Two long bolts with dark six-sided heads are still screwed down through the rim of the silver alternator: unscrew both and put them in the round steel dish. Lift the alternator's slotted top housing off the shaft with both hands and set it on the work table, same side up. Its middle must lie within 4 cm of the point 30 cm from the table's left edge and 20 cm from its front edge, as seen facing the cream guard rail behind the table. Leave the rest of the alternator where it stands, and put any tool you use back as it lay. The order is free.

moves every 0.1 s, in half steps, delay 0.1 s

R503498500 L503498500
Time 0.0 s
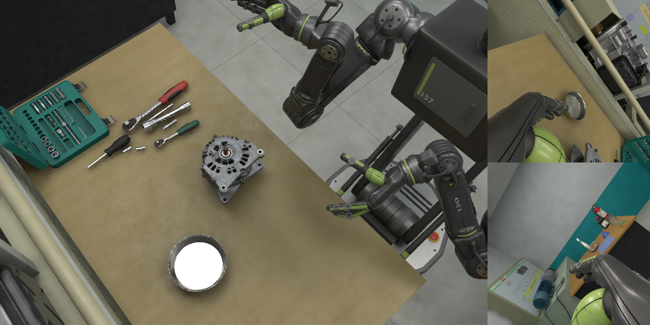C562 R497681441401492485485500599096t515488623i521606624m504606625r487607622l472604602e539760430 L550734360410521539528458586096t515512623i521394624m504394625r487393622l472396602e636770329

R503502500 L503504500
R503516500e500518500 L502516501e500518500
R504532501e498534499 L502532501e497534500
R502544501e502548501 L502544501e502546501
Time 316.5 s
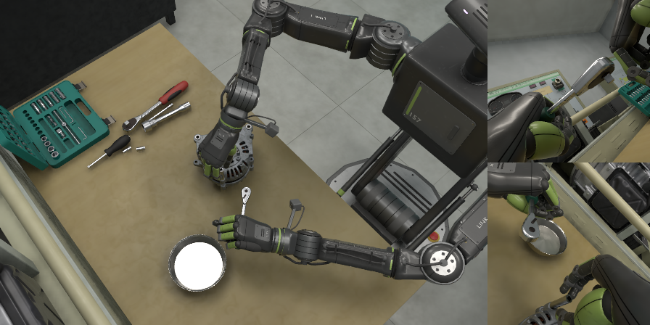C562 R485769389500600500424500435019t515529624i524564625m506564625r490541565l479540559e517726479 L479766346412546509545589492000t524433606i521455562m506460564r490461562l482466550e605754320

R504498498498608499500
R501498498498610499500
R501498498498608499500e488496405
R503498500501584498500
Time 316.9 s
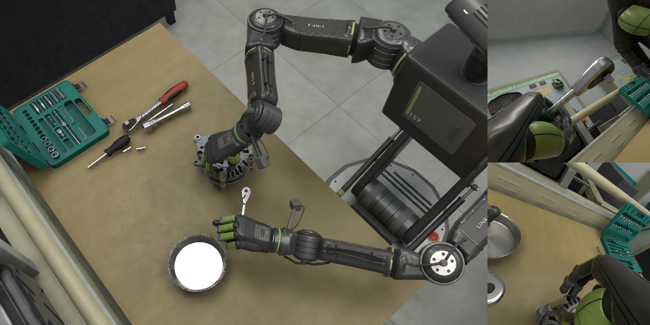C562 R485769389500600499400500508019t515529624i524564625m506564625r490540566l478539560e513726462 L479766346412546509545589492000t524433606i521455562m506460564r490461562l482466550e605754320

R504498501503544500500
hold
hold
hold
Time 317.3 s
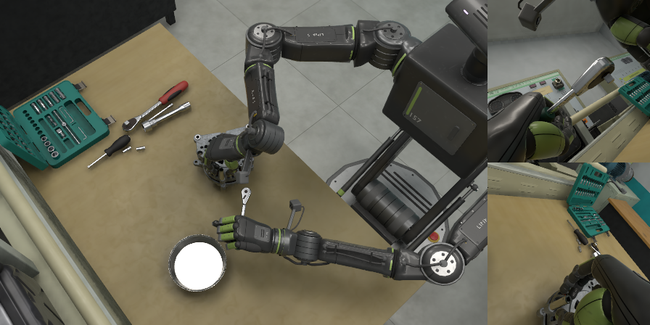C562 R485769389499600500407499536019t515529624i524564625m506564625r490540566l478539560e513726456 L479766346412546509545589492000t524433606i521455562m506460564r490461562l482466550e605754320

Rt500504500i500496500m500496500
hold
Rt500504500i500495500m500496500
Rt500504500i500495500m500496500
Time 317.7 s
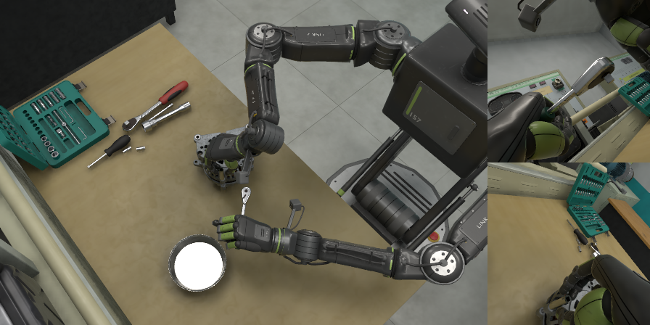C562 R485769389499600500407499536013t515533624i524561625m506561625r490540566l478539560e513726456 L479766346412546509545589492000t524433606i521455562m506460564r490461562l482466550e605754320

Rm500496500
Rt500501500i500499500m500499500
Rt501505498i499497499m500498499r500500499l500500499
Rr500500497l501500497
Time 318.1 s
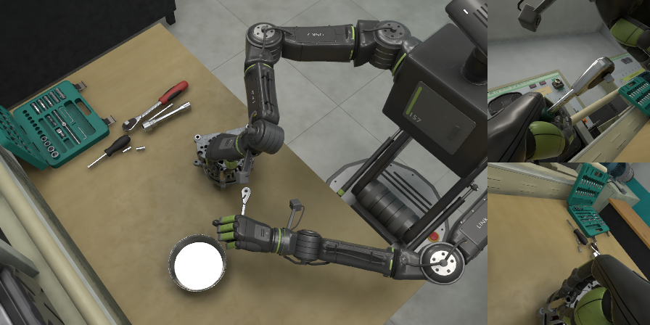C562 R485769389499600500407499536007t515535624i524557625m506557625r490540566l478539560e513726456 L479766346412546509545589492000t524433606i521455562m506460564r490461562l482466550e605754320

R503498500500476500500t500504499i500498499
R503496500500432500500t500502500i500497499r500500497l501500497
R503496503502402501500t500503500r500500497l500500498e509502587
R503496503502392501500t500505499i499496499m500499500l500500498
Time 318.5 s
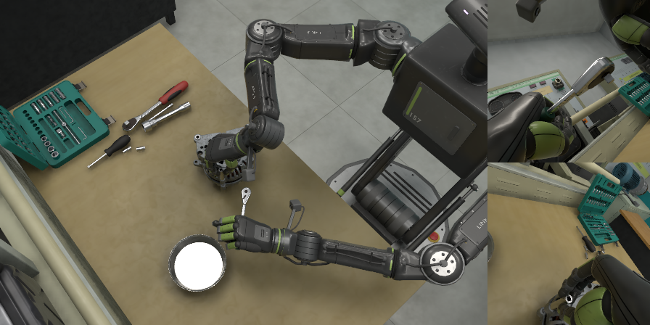C562 R485769389500600500400500504005t515537624i524557625m506556624r490540562l479540556e514726467 L479766345412546509545589492000t524433606i521455562m506460564r490461562l482466550e605754320

R504496501502394501500t500506498m500498500r500500497l500500498
R503496500500398503500t500507497i499495498m500498499l500501498
R501496498499402502500t500508497i499494498m500497498r500501497l500501498
R500496500499406502500l500501498e509502530
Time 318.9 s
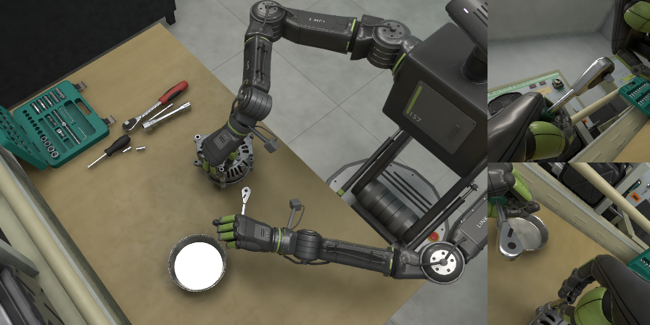C562 R485769389500600501425501434003t515538623i524556625m506556624r490540559l479540554e517728481 L479766346412546509545589492000t524433606i521455562m506460564r490461562l482466550e605754320

R502496501499410502500t501508498m499496499l500501498
R500496500500414500500r500501499
R500498500500414500500i499496499l500501499
R500498500502412501500
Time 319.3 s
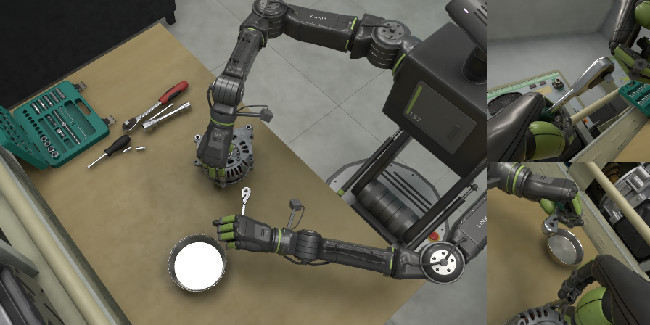C562 R485769389500600501482501402002t514538624i524555625m506556625r490541557l478541552e517729480 L479766346412546509545589492000t524433606i521455562m506460564r490461562l482466550e605754320

R500500500502404501500m500496498r499501499
R501500498502398501500
R501500498502394501500t501506498m500498498r500501499
R501498498503392503500m500498499r500501499e490486373
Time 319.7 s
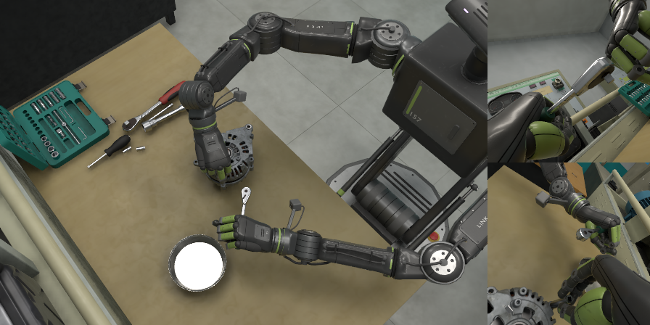C562 R484769389500600500551500414002t515538624i524556625m506555624r490542556l478542551e513731462 L479766346412546509545589492000t524433606i521455562m506460564r490461562l482466550e605754320

R503500500503390503500
R503498500503404503500t500508497i499495498m500497499
R504498501503444503500
R503498503
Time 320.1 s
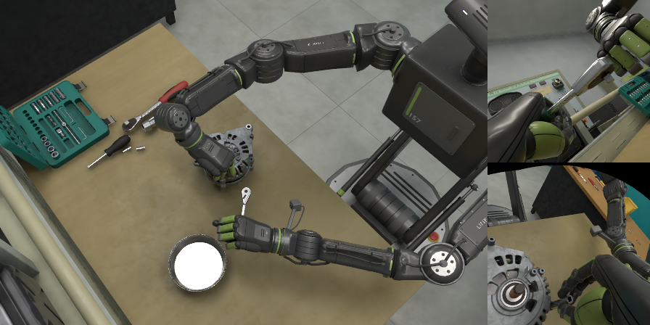C562 R484768388501600499595499470002t514538623i524555625m506556624r490543556l478542551e514727439 L479766345412546509545589492000t524433606i521455562m506460564r490461562l482466550e605754320

Rt502507498
R503498503502500501500t503504499i499498499m500497499
R503498500
Rt502504499m500498499
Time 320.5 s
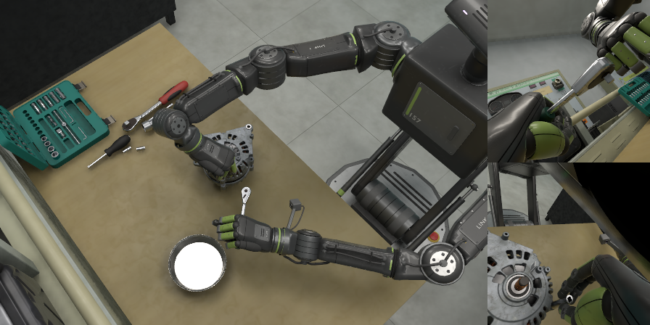C562 R484768389500600499596500473003t514538624i524555625m506556624r490543556l478542551e515727439 L479766346412546509545589492000t524433606i521455562m506460564r490461562l482466550e605754320

R503498500500504500500t500502500i500499500m500499500
R504496501500510500500t499500500i500499500m500501500
R503496503500542500500t499498500i500502500m500504501e491508555
R503498503500580500500t499496499i500504499m500506500
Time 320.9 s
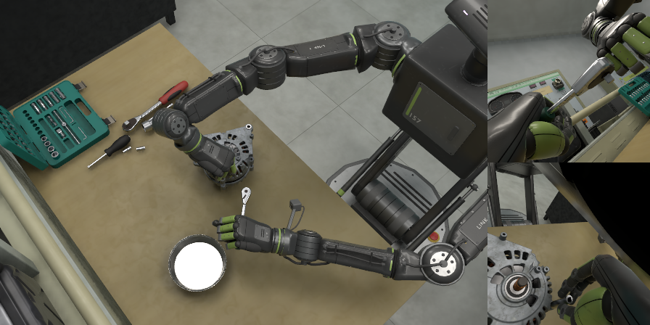C562 R484768388500600500594500466004t515537624i524556625m506556625r490543556l478542551e514728444 L479766345412546509545589492000t524433606i521455562m506460564r490461562l482466550e605754320

R503498503497602500500t500493500i500508500m500508500r500499504l501498502e494520627
R504496501496608499500l500499503
R506494499496608499500r500498507l501498505e514502615
R506494499496604499500i500501500l500499504
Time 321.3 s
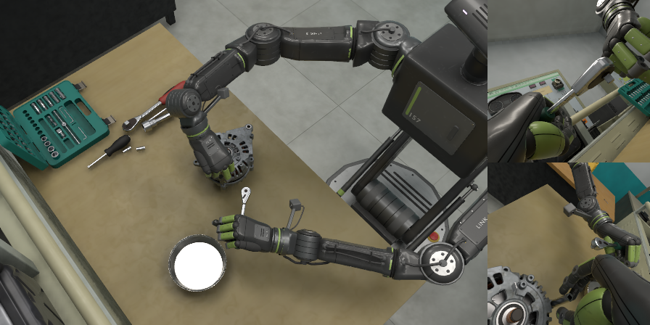C562 R484769389500600501547501412019t514530624i524564625m506564625r490542559l478541553e514730470 L479766346412546509545589492000t524433606i521455562m506460564r490461562l482466550e605754320

R507492498496598499500r500500504
R507494498496592499500r500500502l500500502
R506496499497586500500r500500502
R506496499497586500500l501500502
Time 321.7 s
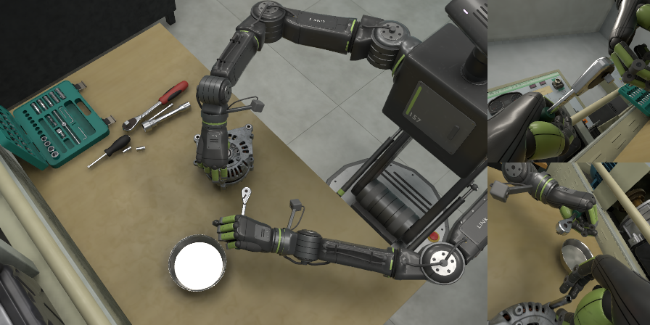C562 R485769389500600501478501402020t514529624i524564625m506565625r490541564l478540557e518728482 L479766346412546509545589492000t524433606i521455562m506460564r490461562l482466550e605754320

R506496499497586500500r500500502
R504498498498590499500
R503496497497596497500
R503498497498604499500
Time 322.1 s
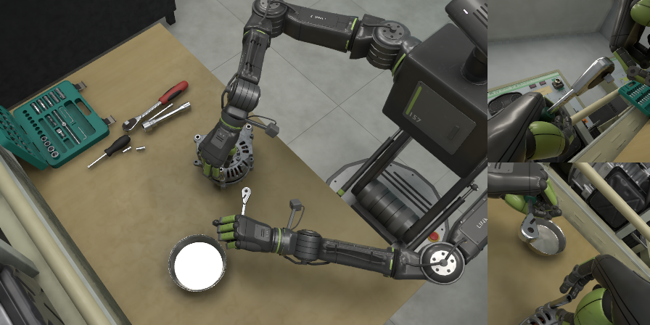C562 R485769389500600500423500436020t514529624i524564625m506565625r490541566l479540559e517727479 L479766346412546509545589492000t524433606i521455562m506460564r490461562l482466550e605754320

R503498500498606499500e482490421
R503498500498608499500
R503498500500608497500
R504498498501582498500
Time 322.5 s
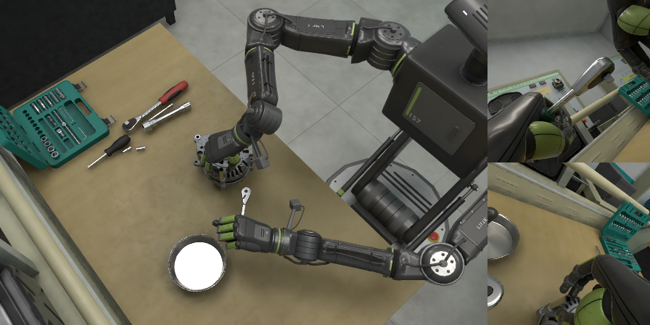C562 R485769389500600499400500510020t514529624i524564625m506565625r490541566l479540559e513726461 L479766346412546509546589492000t524433606i521455562m506460564r490461562l482466550e605754320

R504498501503538500500
R503498503
hold
hold
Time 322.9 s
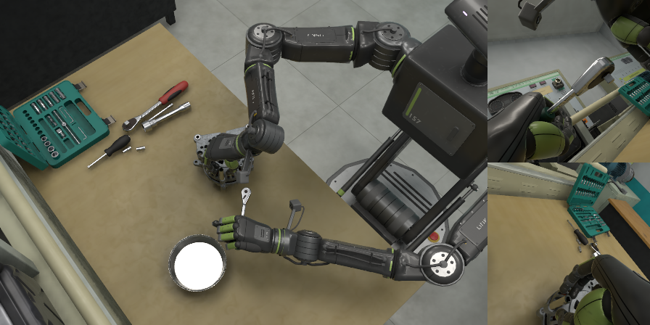C562 R485769389499600500407500536020t514529624i524564625m506565625r490541566l479540559e513726457 L479766346412546509545589492000t524433606i521455562m506460564r490461562l482466550e605754320

Rt501504500i500496500m501496500
hold
Rt500504500i500496500
Rt500503500i500496500m500496500
